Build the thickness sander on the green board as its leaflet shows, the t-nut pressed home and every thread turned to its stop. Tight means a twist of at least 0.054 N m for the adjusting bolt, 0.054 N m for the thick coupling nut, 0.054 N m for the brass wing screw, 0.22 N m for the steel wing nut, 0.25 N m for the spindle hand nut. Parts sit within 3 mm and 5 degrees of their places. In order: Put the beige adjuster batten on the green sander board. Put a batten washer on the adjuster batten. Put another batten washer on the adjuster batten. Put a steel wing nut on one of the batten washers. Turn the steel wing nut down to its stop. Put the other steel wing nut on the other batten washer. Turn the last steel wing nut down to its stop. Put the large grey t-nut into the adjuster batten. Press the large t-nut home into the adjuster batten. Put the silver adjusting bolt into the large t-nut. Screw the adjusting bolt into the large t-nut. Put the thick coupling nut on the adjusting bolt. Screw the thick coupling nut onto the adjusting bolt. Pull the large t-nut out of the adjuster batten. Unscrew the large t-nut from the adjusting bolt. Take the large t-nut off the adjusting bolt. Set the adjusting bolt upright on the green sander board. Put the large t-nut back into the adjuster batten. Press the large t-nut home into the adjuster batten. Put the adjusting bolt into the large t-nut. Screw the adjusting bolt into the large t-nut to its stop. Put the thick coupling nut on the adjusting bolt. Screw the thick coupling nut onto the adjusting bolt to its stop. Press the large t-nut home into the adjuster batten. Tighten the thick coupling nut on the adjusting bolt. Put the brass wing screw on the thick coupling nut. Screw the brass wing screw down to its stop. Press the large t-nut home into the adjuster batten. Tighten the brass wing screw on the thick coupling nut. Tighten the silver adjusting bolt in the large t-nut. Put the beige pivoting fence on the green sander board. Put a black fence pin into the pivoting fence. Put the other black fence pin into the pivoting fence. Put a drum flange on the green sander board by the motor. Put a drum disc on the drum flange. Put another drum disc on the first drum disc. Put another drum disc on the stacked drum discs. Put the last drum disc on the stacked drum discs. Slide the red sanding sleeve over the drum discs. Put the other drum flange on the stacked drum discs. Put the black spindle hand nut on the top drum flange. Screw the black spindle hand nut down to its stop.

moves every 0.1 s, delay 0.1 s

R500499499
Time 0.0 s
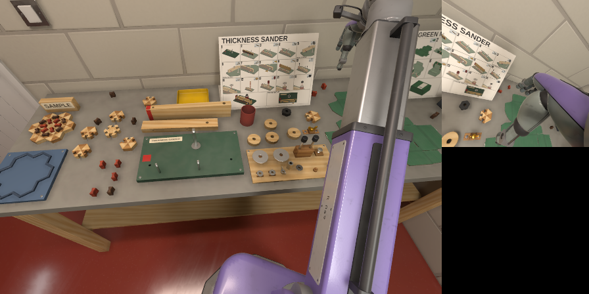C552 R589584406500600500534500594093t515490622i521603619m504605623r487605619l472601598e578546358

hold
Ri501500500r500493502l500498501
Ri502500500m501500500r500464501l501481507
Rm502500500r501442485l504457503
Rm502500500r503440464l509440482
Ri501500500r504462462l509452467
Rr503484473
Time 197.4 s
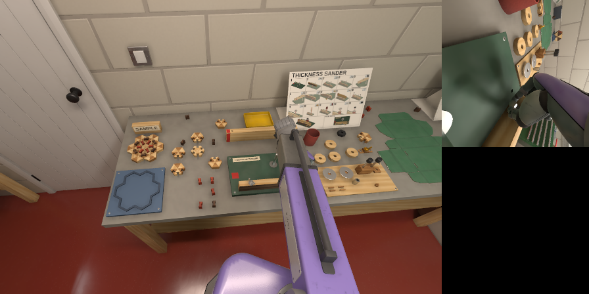C552 R580694363492576435598518509000t515537621i516564622m507532570r492529564l482531557e556643365

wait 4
R501500500
hold
hold
hold
R501499501
R501499502
Rt503511496i501488497
hold
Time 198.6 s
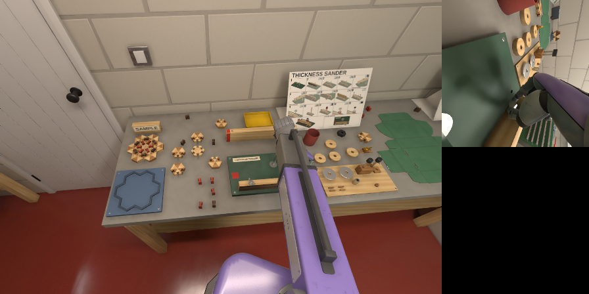C552 R580694363492576435598518508000t514537621i516564622m507532570r492529564l482531557e555644366

hold
R500500499t502506498i501494499r500500499
R501500498t499500500i501500500r500499500l500500499
R501499498t500499500r499500500l499500500
Rt500499500i500501500r500501500l500500501
Rt500499500r500501500l500500501
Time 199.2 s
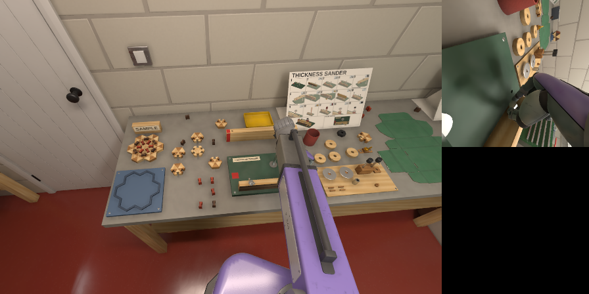C552 R580694363492576436598518508000t514535622i516565623m507532570r492528564l482531556e555644365

Ri499501500l501500500
Rt500495500i500505500m500500501l501500501
Rt501491500i500507500m500500503r500501504l501500506
Rt501491500i500507500m499502510r500501506l500500509
Rm499501507l500500505
R502500499501501508500t500499500i499499500m499504513r499502509l500502509
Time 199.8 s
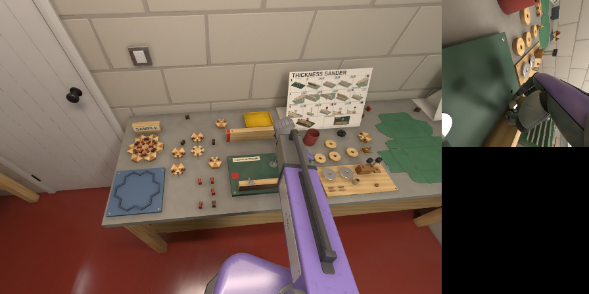C552 R580694363492576435598517508012t514526622i516573623m507533576r492530570l482531563e555644365

R504500499503502521500i499499500
R507500499504503531500i500498500
R508499499504504535500i500498500
R507499500504503529500
R504499500503502516500
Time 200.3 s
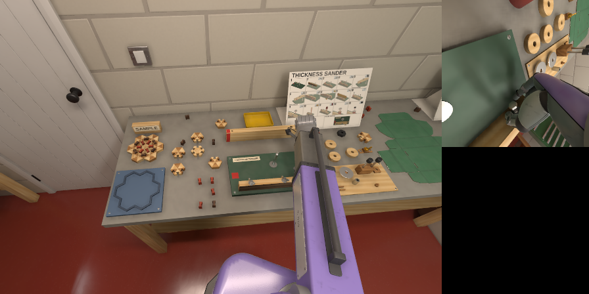C552 R581694363459569440583555506013t515526622i515571623m506536587r491532578l482532570e571639364

Ri500499500
Rt501500500i500500501
R500499499500500500500t501505499i500498500m500500499r500499499
Rt501501500i500501500m500500501r500499500
Ri500499500m500500501
R501500499500500501500t500500501
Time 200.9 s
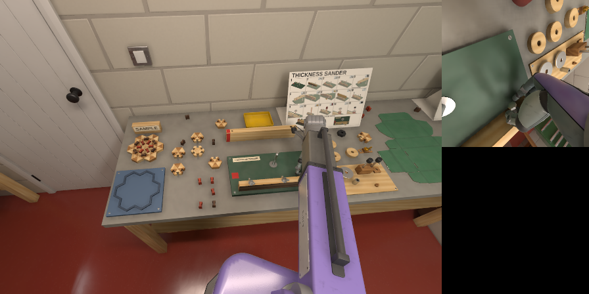C552 R581694363453566442578562507009t515528621i515569623m506536586r491531578l482532570e578638363

R501500499499500508500t500504500i500496500
R502500499498499513500i500494499m500500499
R502500499499499511500t499505500i500494499
hold
Rt500499500i500502500
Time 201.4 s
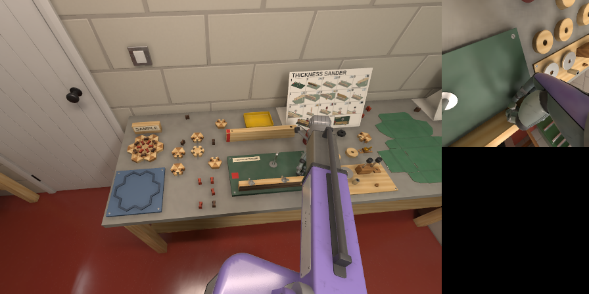C552 R582694363445559440570571506004t515531622i515564622m506536587r491531578l482532570e583639365

R500499498500500497500t501504498i501500500r500500499
R498498498501500482500t501509497i501494499m500498496r500499496l501499497
R495496498503500467500t501513495i501489498l502499496
R493496498506501457500m500498496r500499496
R493497498509501455500t502511496m500498496r500499496l502500496
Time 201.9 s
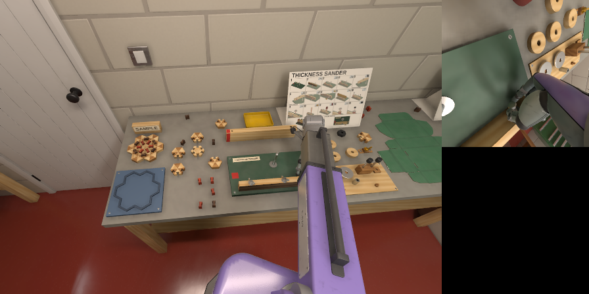C552 R581694363459570441583555507000t515533621i516563622m506535584r491530576l482531567e574638363

R494498498510500455500t502510497i501490498m501498496r500499496l501499496
R493499498510500455500m501499496r500499496l501499496
R493501498510499455500t503512497i502488497m500499496r500499496l501499496
R494502498508499457500t503513497i502488497m500499496r500499496
R496501499505499472500m500499496r500499496l500500498
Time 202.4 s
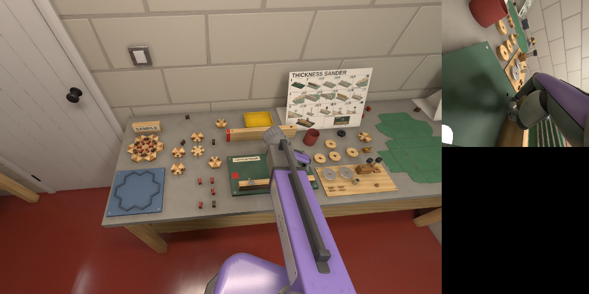C552 R580694363521586454598481509000t514535621i516562622m507533578r492529571l484530561e542648356

R499501500502499488500t502513496m500499496r500499496l500501498
hold
R501500500500500499500t502512496i501489497m500500497r500500497l500501499
Rt502511497i501490498r500500497
Rt502510497m500501498
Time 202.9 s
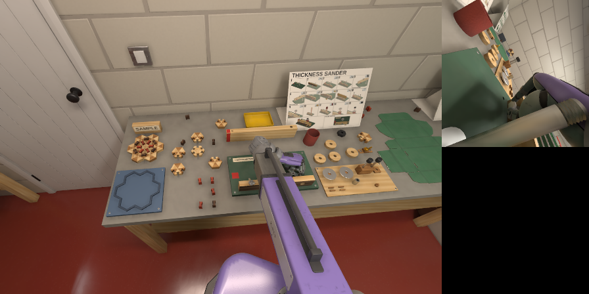C552 R580694363543580458590456508000t515535622i516562622m507531573r492528567l483531557e535656354

Rt501505498i501495499m500500499r500500499
R501500499t500500499i500499500m500500501r500500501
R503500499498501512500t500499500i500501500
R506499500494501531500
R509498500490501546500t500499500i500501500
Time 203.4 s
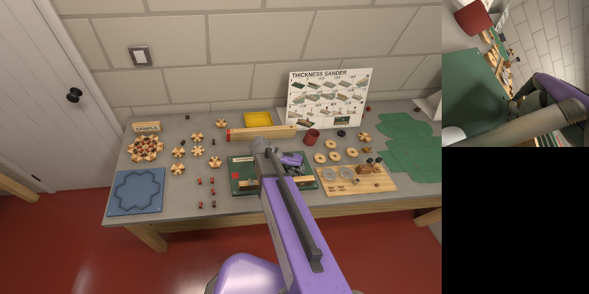C552 R580694363539582458591460508000t514534622i515564622m507532572r492528566l483531557e536655354

R509499501489501552500t500499500
R509500501489500553500t500495500i500504500m500500501r500500501l500500501
R509501502491499553500t500493499i499505500m500500506r500500503l500500506
R508500501494499543500t500494500m500502510r500503506l500500508
R505499500497500523500i500501500r500502506l499500505
